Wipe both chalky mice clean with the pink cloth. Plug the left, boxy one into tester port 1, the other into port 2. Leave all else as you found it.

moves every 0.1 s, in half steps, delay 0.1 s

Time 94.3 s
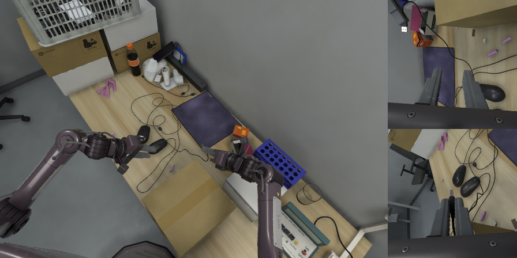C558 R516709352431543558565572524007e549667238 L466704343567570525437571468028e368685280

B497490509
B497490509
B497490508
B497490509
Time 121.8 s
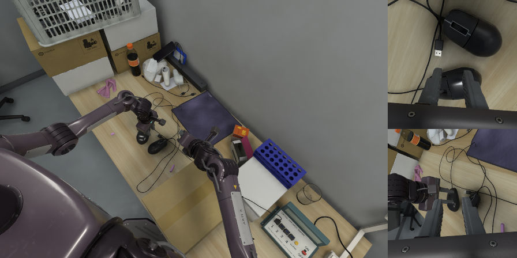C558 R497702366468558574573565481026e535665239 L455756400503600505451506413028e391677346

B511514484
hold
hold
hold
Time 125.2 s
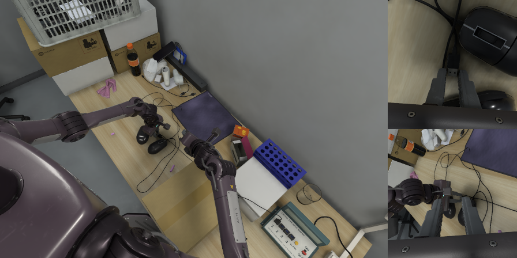C558 R499707367470558576573565479026e532666240 L457774404503600505448506415016e398674352

L494496498
hold
L496498496
hold
hold
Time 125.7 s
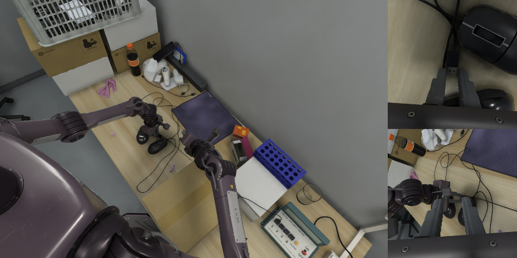C558 R499707367470558576573565479026e532666240 L456774404503600505448506415016e398674352

L498496498500500498484
hold
L498498498
hold
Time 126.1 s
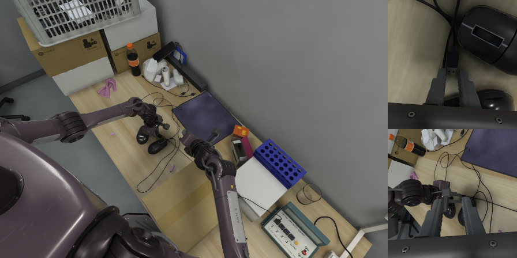C558 R499707367470558576573565479026e532666240 L457774404504600505448506415016e397675352

hold
hold
hold
hold
L498468498
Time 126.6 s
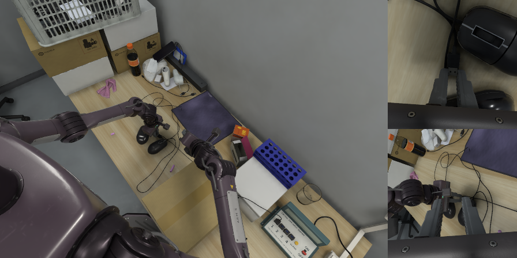C558 R499707367470558576573565479026e532666240 L457774404504600505448506415011e397675352

L500440498502502498500
L504428502502510492500
L512430502503520482500
L522430501505524478500
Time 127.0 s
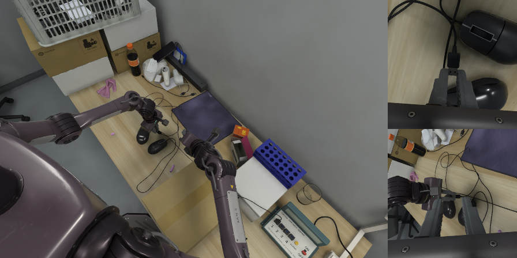C558 R499707367470558576573565479026e532666240 L458762404509599507444510418011e391677352

L530430495505524476500
L539430488503526476500
L541432484503526476500
L545434480505524476500
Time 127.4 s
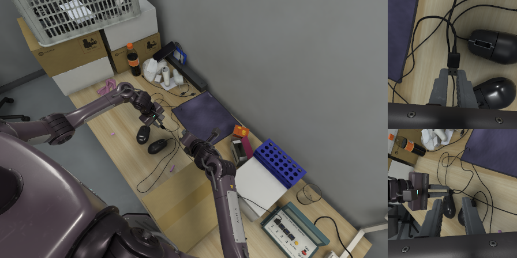C558 R499707367470558576573565479026e532666240 L467745403530595506431526432011e384678352

L547436478505524476500
L547440474505526478500
L547442472505526478500
L549444468505524476500
